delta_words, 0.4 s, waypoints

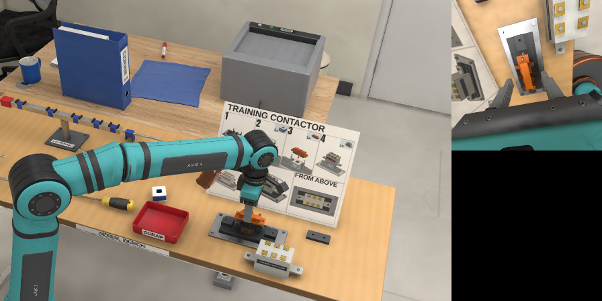R 135 1129 1128, 0 100 0, -31 0 -95, 58. Camera 1230, 4 63 78, 100 -6 0

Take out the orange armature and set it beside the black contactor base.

R down 26
